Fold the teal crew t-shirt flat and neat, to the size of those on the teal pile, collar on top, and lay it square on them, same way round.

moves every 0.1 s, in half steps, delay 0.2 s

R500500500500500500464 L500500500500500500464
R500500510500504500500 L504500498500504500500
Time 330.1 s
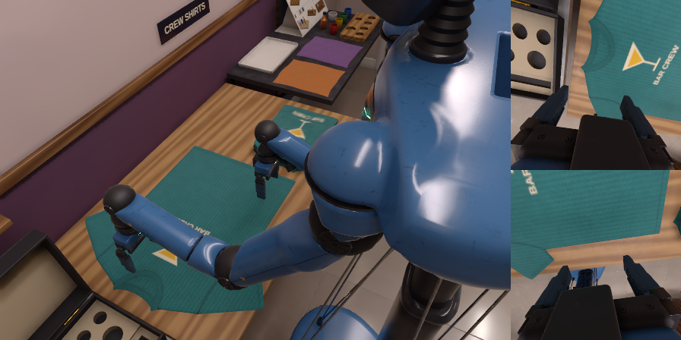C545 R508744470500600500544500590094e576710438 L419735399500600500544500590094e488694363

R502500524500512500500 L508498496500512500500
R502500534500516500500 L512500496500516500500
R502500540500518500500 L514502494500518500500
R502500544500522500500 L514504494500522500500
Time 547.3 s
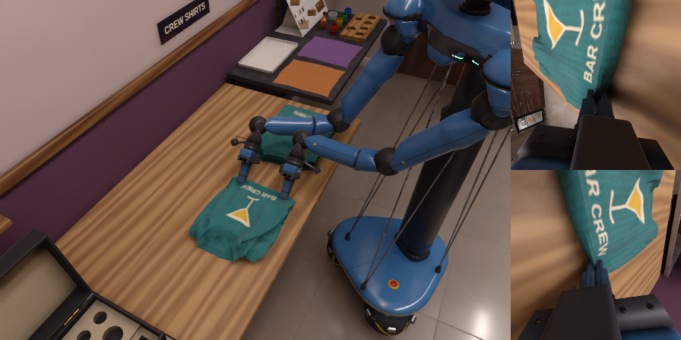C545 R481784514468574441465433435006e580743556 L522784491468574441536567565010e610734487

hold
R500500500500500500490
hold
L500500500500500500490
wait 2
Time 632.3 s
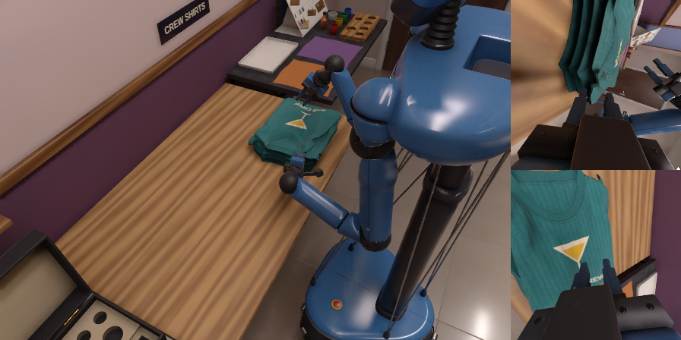C545 R544741588452585523425447540026e613752542 L540765526526537589510407536036e588754426

L450496512500508500500
L448498518500508500500
L444500522500508500500
L444500524498510500500
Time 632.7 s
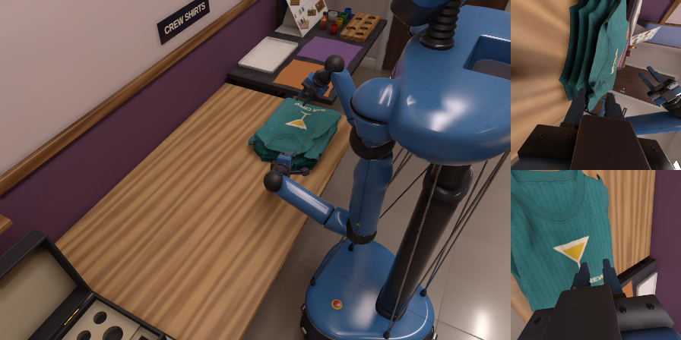C545 R544741588452585523425447540026e613752542 L529764527531537588512407535036e578756434

L442498526498510502500
L440498526500508502500
L438500526500508500500
L440500526500510500500
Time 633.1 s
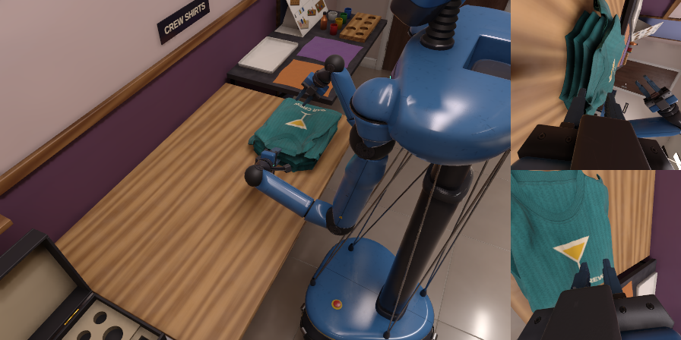C545 R544741588452585523425447540026e613752542 L517764533537537585515407534036e563755443

L440498528500510500500
L442500528500508500500
L446504528498508502500
L450506530498508502500
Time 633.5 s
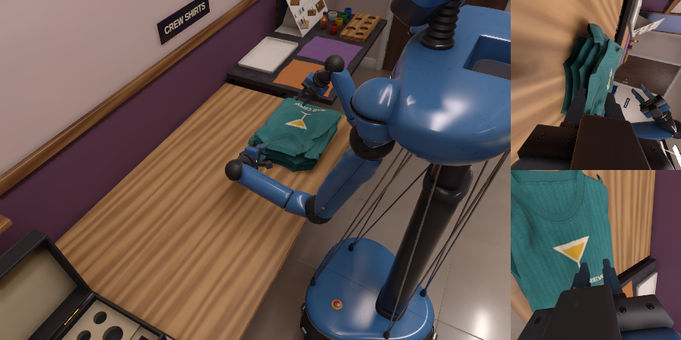C545 R544741588452585523425447540026e613752542 L503764539544537582517407533036e547750452

L456508532500506500500
L460512530500506500500
L464512528500506502500
L468512528500504502500
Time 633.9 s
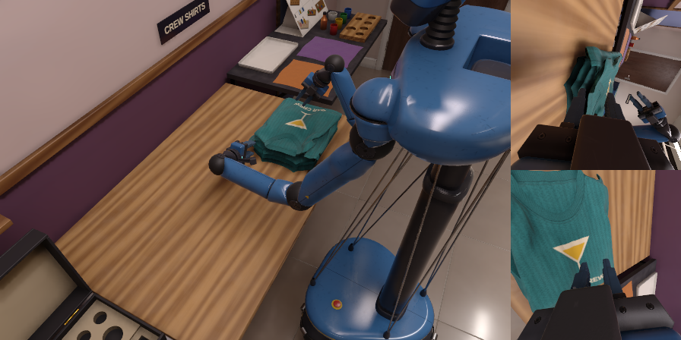C545 R544741588452585523425447540026e613752542 L492765546549537579519407532036e533743460

L472512526498504500500
L476508520
L486504510
L496502502500500502500
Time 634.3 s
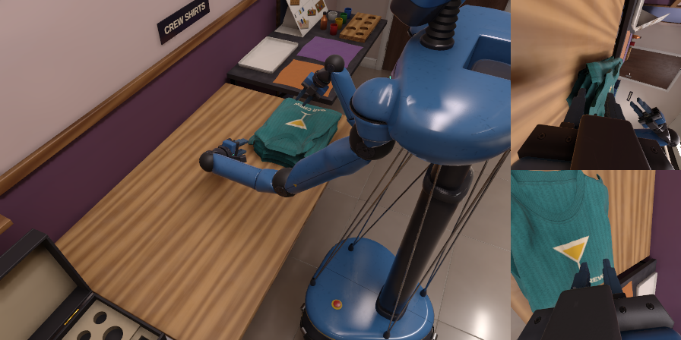C545 R544741588452585523425447540026e613752542 L484768552552537577521407531036e522733467

hold
hold
L502504504
L504510510
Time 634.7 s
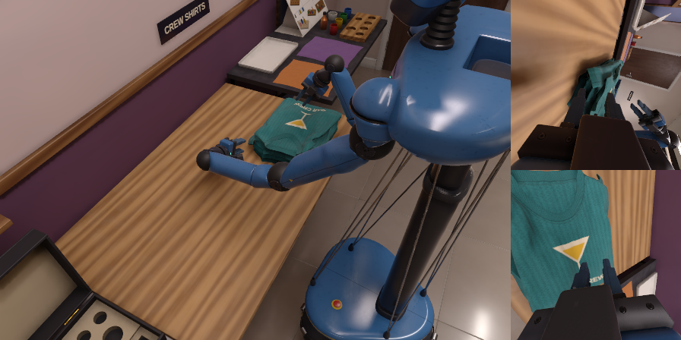C545 R544741588452585523425447540026e613752542 L483769553552537577521407531036e519731469

L506514512
L508516514
L510518516
L510518516
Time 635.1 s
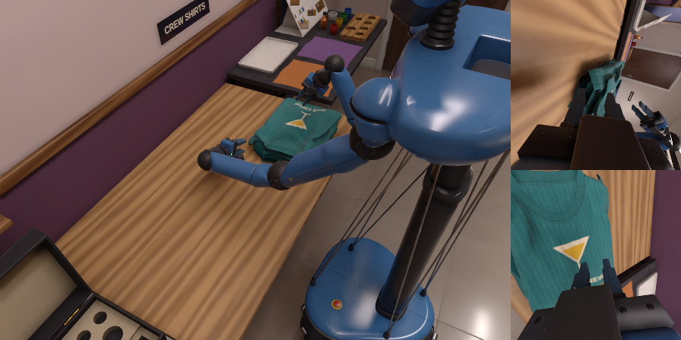C545 R544741588452585523425447540026e613752542 L483771555552537577521407531036e519730470

L508518516
L506516514
L506514512
L504510510
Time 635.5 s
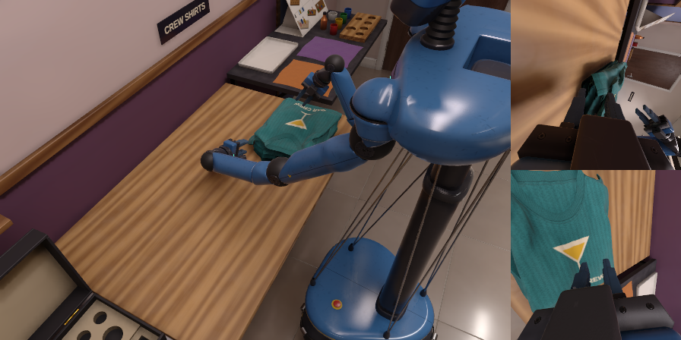C545 R544741588452585523425447540026e613752542 L485775558552537577521407531036e518728472

L504506506
hold
hold
hold
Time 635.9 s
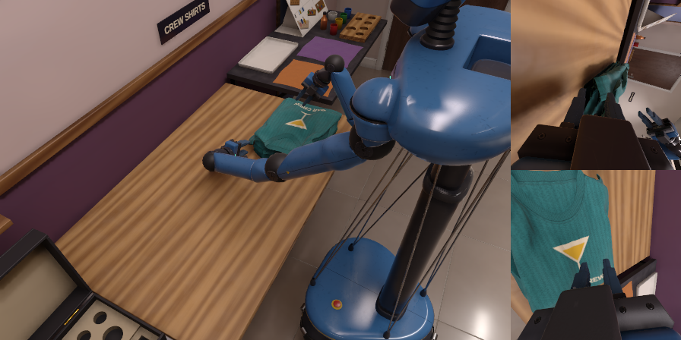C545 R544741588452585523425447540026e613752542 L487778561552537576521407531036e517726474

L500500504
L504500508
L506498512500502500500
L508498514
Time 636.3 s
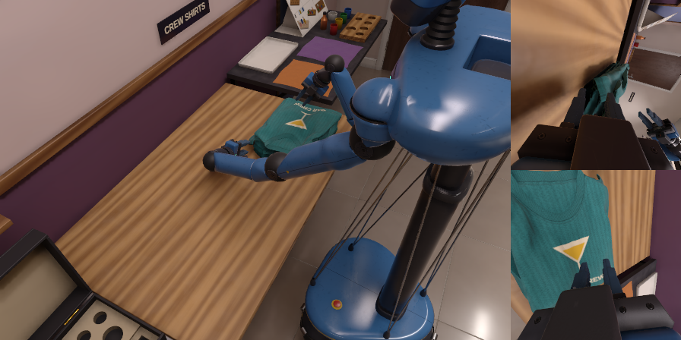C545 R544741588452585523425447540026e613752542 L487778561552537577521407531036e517725475

L510498518
L512500518
L508498516500502500500
L506500514
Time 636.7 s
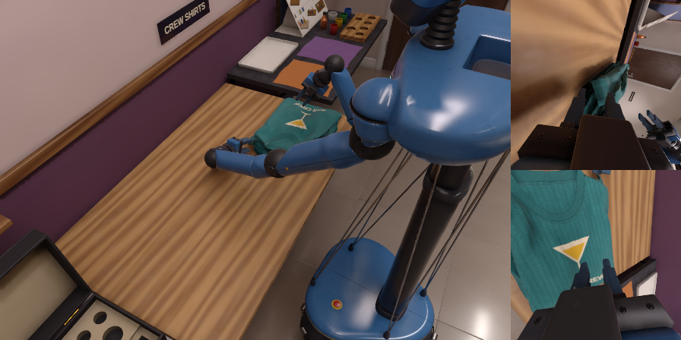C545 R544741588452585523425447540026e613752542 L489778565553537576522407531036e517724477

L506500514
L506500510
hold
L504500502
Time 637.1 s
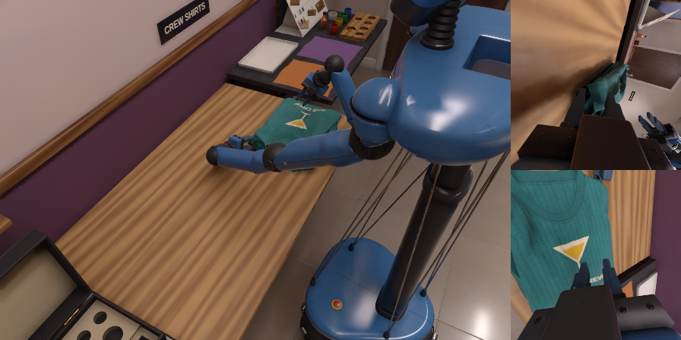C545 R544741588452585523425447540026e613752542 L490777568554537576522407530036e516720480

hold
hold
hold
hold
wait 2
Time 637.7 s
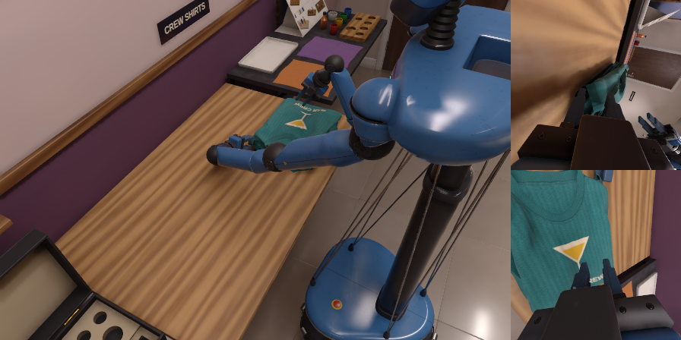C545 R544741588452585523425447540026e613752542 L490777568554538576522407530036e516720480

L504502502
L504504504
L506504506
L506502504
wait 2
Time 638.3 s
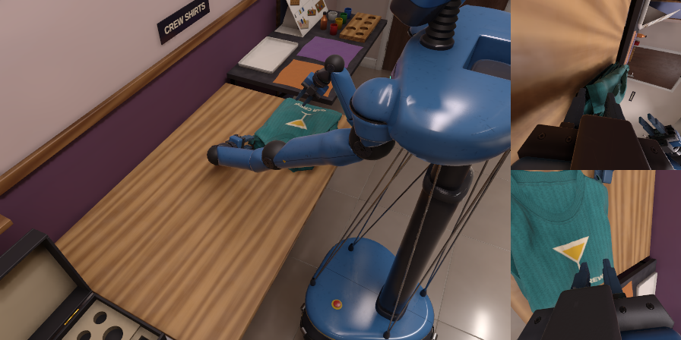C545 R544741588452585523425447540026e613752542 L491778569554538576522407530036e515718482

hold
L500500500
hold
hold
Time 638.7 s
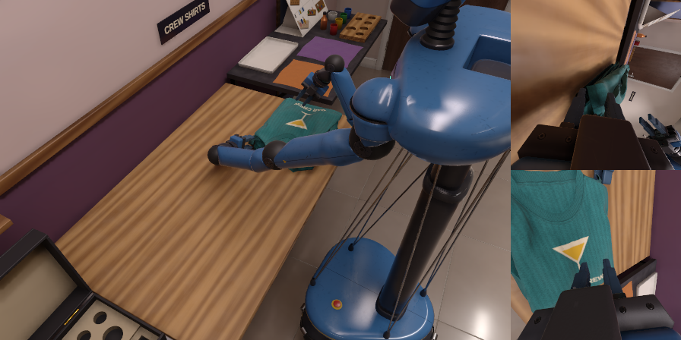C545 R544741588452585523425447540026e613752542 L491778569554537576522407530036e516719482

hold
L500498500500500500490
L500498500500500500490
L500500500500500500490
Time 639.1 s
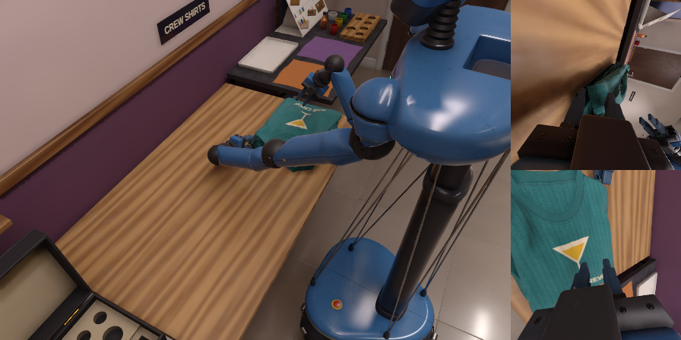C545 R544741588452585523425447540026e613752542 L491778569554537576522407530036e515717482

L502500500500500500490
L500500500500500500490
L500500498500500500491
L500500498500500500492
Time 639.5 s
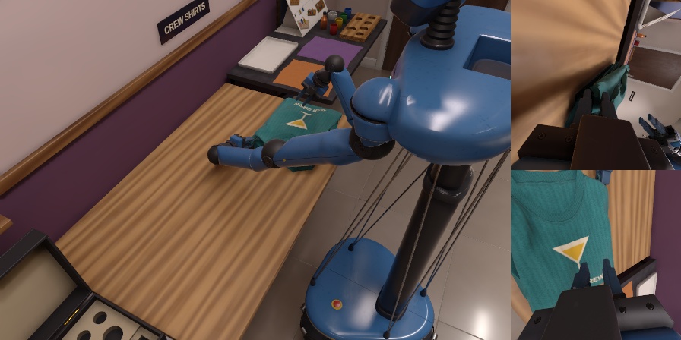C545 R544741588452585523425447540026e613752542 L491778569554537576522407530016e515718482

hold
L502500500500502500495
hold
hold
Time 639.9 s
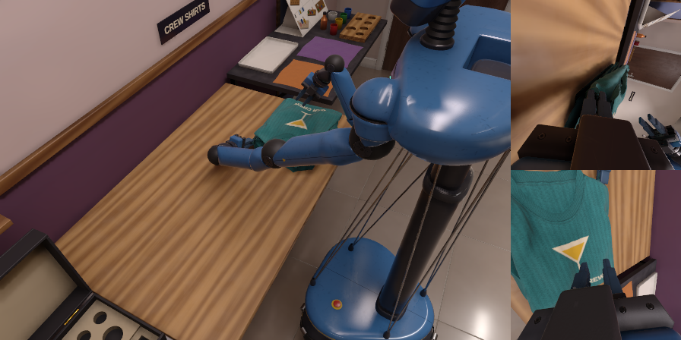C545 R544741588452585523425447540026e613752542 L491778569554537576522407530003e515717482

hold
hold
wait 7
L500494498
L500488498500500500500
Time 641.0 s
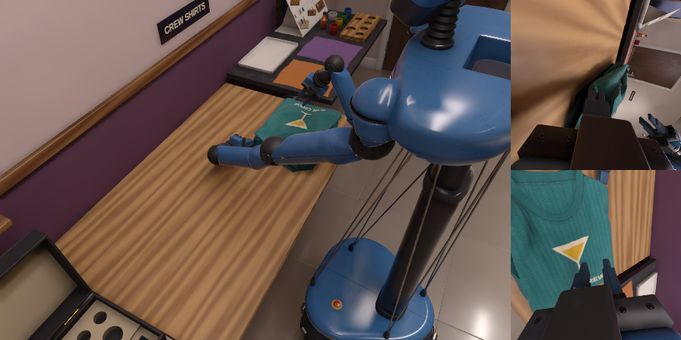C545 R544741588452585523425447540026e613752542 L491778569554537575522407530002e514715483

L498484496500498500500
L500482496
L500480496
L500482496
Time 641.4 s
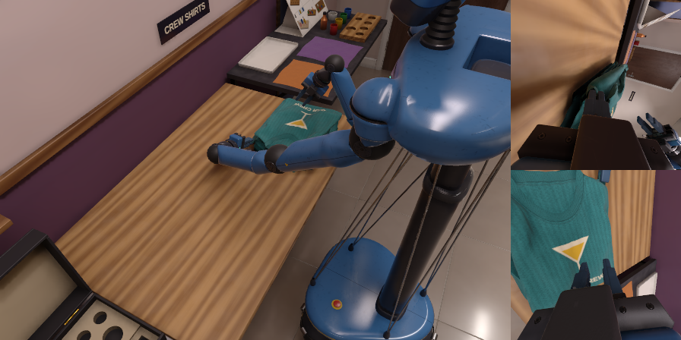C545 R544741588452585523425447540026e613752542 L491776569554538576522407531002e517722480

L500484494500498500500
L502484494
L506484492502498500500
L510484490502496500500
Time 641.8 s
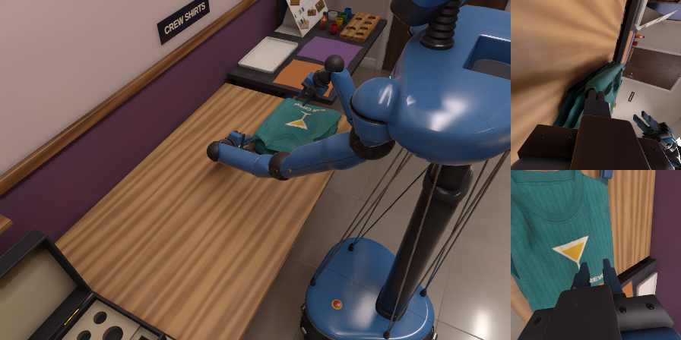C545 R544741588452585523425447540026e613752542 L491772568553538576522407531002e520727477

L514492490500496500500
L516496490500496500500
L516498492500496498500
L514498492500496498500
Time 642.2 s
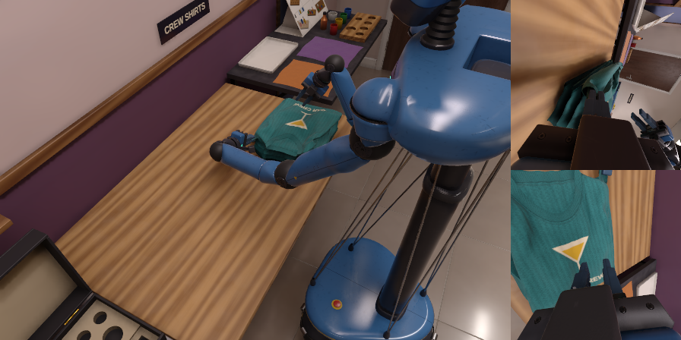C545 R544741588452585523425447540026e613752542 L493770566551538578521407531002e525733473

L512498492500496500500
L514500492500496500500
L512500492
L512500492502498500500
